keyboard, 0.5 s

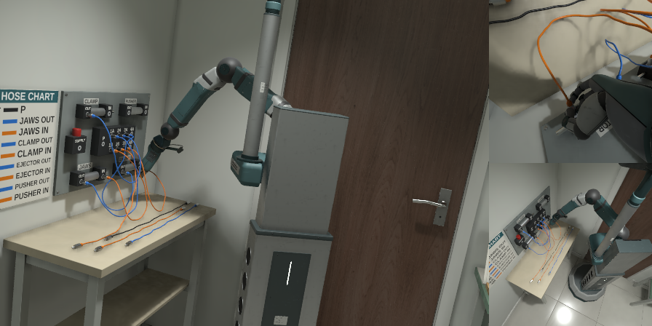R -368 462 2073, -37 53 76, -35 68 -64, 0, tips 16 37 104, 21 60 108, 6 34 76. Base. Camera 602, 3 18 98, 99 -15 0

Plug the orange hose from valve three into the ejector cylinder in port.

> a2 r2 s1 thumb 2 9 -6 index 1 -11 -10 middle 1 7 -6
